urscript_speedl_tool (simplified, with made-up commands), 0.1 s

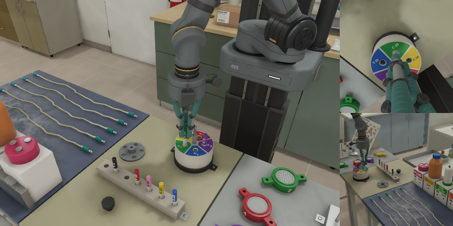R 43 531 635, 1 100 0, -87 1 50, 11. Camera 657, 0 59 81, 100 1 0

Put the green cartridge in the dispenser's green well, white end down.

speedl(in_tool([-0.001, -0.002, 0.075, 0.00, 0.00, 0.00]), a=5)
rq_move(240)
